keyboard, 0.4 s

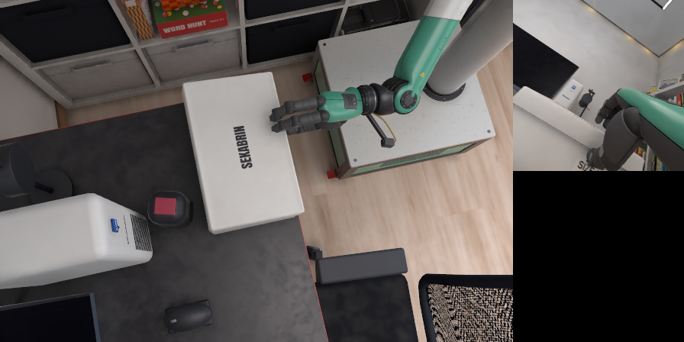R 62 995 297, -89 41 -19, -40 -91 -8, 55, tips 21 18 153, 30 94 155, 6 94 155. Camera 1840, 0 98 19, 100 0 0

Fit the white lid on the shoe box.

> a16 r3 s4 i2 l8 x1 thumb 0 4 0
